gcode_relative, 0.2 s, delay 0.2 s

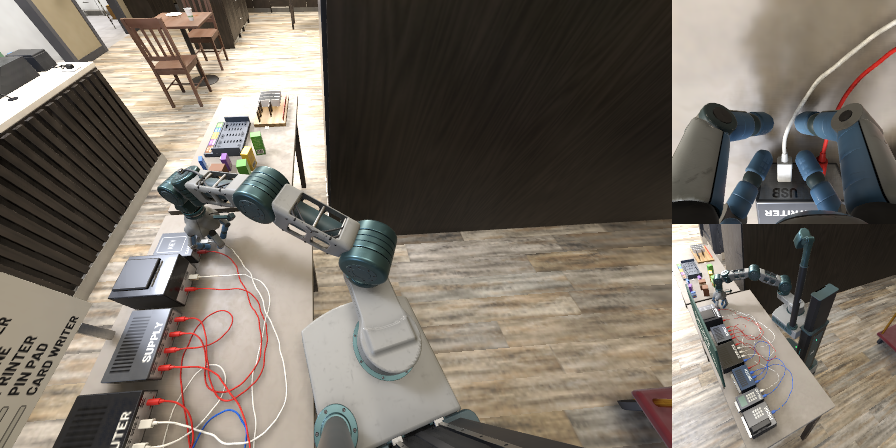R 549 431 32, 1 6 -100, -53 85 4, 40, tips 0 -28 157, 28 0 158, 0 31 157, -31 0 157. Base. Head -17 54. Camera 10 142 721, 56 -17 -81, -30 -95 0

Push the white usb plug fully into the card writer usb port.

G91 G1 X-1.5 Y-5.1 Z8.1 A0.0 B0.0 C0.0 S37.4
